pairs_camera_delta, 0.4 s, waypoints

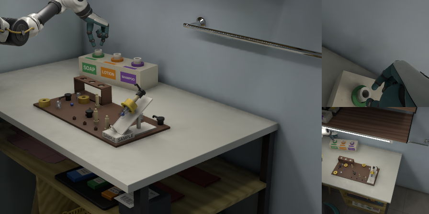R -256 -261 2188, 0 94 35, 83 -19 52, 9, tips 15 29 124, 15 62 125, 7 44 71, -10 41 63, -21 39 57. Base. Camera 1469, 0 -94 -35

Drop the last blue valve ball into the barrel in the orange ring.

position x=-62 y=+43 z=-126 rotation rx=-0.1 ry=+10.8 rz=+4.3 grip=+1 thumb thumb_x=+0 thumb_y=+1 thumb_z=+0 index index_x=+0 index_y=+2 index_z=+0 middle middle_x=+0 middle_y=+0 middle_z=+4 ring ring_x=+0 ring_y=+0 ring_z=+3 little little_x=+0 little_y=+0 little_z=+1 | base forward=+0 left=+0 turn_left=+0.0
